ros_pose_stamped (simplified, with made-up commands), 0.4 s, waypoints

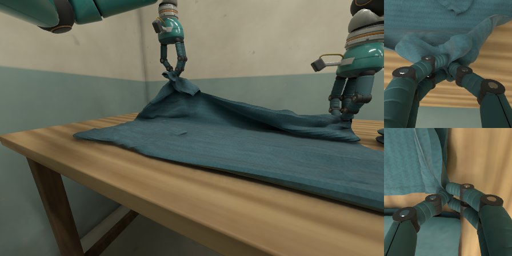R 637 -76 67, -1 -1 -100, 98 18 -1, 0, tips 0 -6 146, 12 5 147, -12 6 147. L 544 389 190, 15 3 -99, -18 98 1, 0, tips 0 8 147, 12 -7 148, -12 -7 148. Base. Head 34 15. Camera 165 53 116, 80 55 -26, 57 -82 0
right_pose: {position: {x: 0.6373, y: -0.0756, z: 0.0667}, orientation: {x: 0.642, y: 0.767, z: -0.005, w: 0.001}}
right_gripper: {position: 0.0000}
right_thumb: {thumb_x: 0.0000, thumb_y: -0.0058, thumb_z: 0.1460}
right_index: {index_x: 0.0115, index_y: 0.0055, index_z: 0.1470}
right_middle: {middle_x: -0.0115, middle_y: 0.0060, middle_z: 0.1467}
left_pose: {position: {x: 0.5436, y: 0.3893, z: 0.1901}, orientation: {x: -0.089, y: 0.993, z: 0.010, w: 0.077}}
left_gripper: {position: 0.0000}
left_thumb: {thumb_x: 0.0000, thumb_y: 0.0083, thumb_z: 0.1467}
left_index: {index_x: 0.0115, index_y: -0.0070, index_z: 0.1478}
left_middle: {middle_x: -0.0115, middle_y: -0.0069, middle_z: 0.1477}
base: {forward: 0.0000, left: 0.0000, turn_left: 0.000}
head: {pan: 0.602, tilt: 0.260}

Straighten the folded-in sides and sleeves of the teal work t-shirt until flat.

right_pose: {position: {x: 0.6505, y: -0.0732, z: 0.0638}, orientation: {x: 0.642, y: 0.767, z: -0.005, w: 0.004}}
right_thumb: {thumb_x: 0.0000, thumb_y: 0.0090, thumb_z: 0.1386}
right_index: {index_x: 0.0115, index_y: -0.0061, index_z: 0.1414}
right_middle: {middle_x: -0.0115, middle_y: -0.0049, middle_z: 0.1419}
left_pose: {position: {x: 0.5960, y: 0.3996, z: 0.1854}, orientation: {x: -0.088, y: 0.993, z: 0.012, w: 0.083}}
left_thumb: {thumb_x: 0.0000, thumb_y: -0.0076, thumb_z: 0.1391}
left_index: {index_x: 0.0115, index_y: 0.0065, index_z: 0.1418}
left_middle: {middle_x: -0.0115, middle_y: 0.0057, middle_z: 0.1420}
base: {forward: 0.0004, left: 0.0001, turn_left: 0.000}
